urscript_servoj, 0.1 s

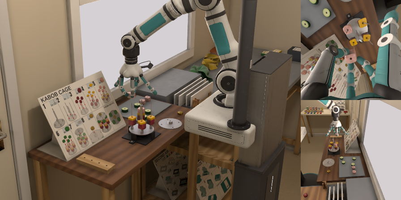R joints -12 13 115 0 51 -84, 512 95 1084, 1 0 -100, -10 99 0, 29, tips 0 -21 147, 105 -34 136, 14 19 147, -13 18 147, -104 -34 137. Torso joints 754. Base. Camera -640 1687 1918, 50 -76 -41, -84 -55 0
servoj([-0.2053, 0.2284, 2.0119, -0.0048, 0.8951, -1.4674])
rq_move(209)
set_thumb([0.000, -0.021, 0.147])
set_index([0.105, -0.034, 0.136])
set_middle([0.014, 0.019, 0.147])
set_ring([-0.013, 0.018, 0.147])
set_little([-0.104, -0.034, 0.137])
set_torso([0.754])
set_base([0.000, 0.000, 0.0000])

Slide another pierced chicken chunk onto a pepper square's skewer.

servoj([-0.2301, 0.2188, 2.0183, 0.0047, 0.9023, -1.4728])
rq_move(232)
set_thumb([0.000, -0.017, 0.145])
set_index([0.107, -0.035, 0.135])
set_middle([0.012, 0.016, 0.145])
set_ring([-0.012, 0.015, 0.146])
set_little([-0.107, -0.035, 0.134])
set_base([0.000, 0.000, 0.0001])
